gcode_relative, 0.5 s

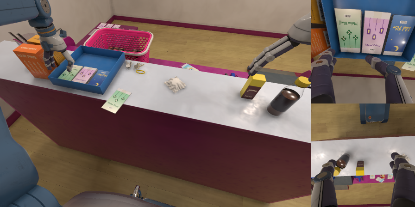R 547 -225 242, 0 0 -100, 0 100 0, 126, tips 0 -75 146, 12 74 147, -12 74 147. L 567 527 95, -5 0 -100, 2 -100 0, 70, tips 0 14 144, 12 -74 147, -12 -74 147. Camera 153 19 510, 60 16 -78, 25 -97 0

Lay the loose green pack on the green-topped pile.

T2 G91 G1 X-10.0 Y-24.5 Z-0.8 A-0.1 B-1.0 C-1.4 S80.1
T2 M100 (thumb) 0.0 8.2 0.2
